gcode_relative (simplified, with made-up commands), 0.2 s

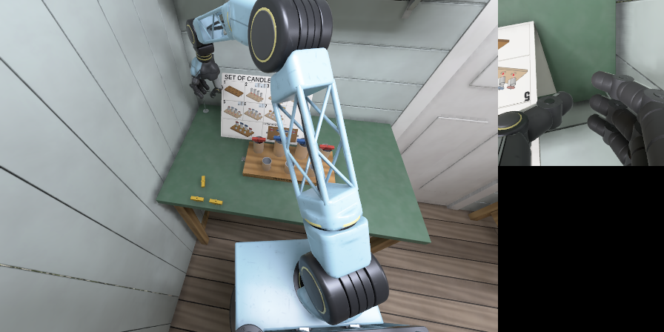R 849 352 177, 19 9 -98, 39 91 16, 20, tips 0 -22 176, 30 21 178, 0 21 179, -30 20 178. Base. Camera 13 200 745, 58 -3 -82, -5 -100 0

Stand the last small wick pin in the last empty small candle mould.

G91 G1 X28.8 Y13.9 Z-1.4 A-0.2 B0.0 C2.7 S19.5
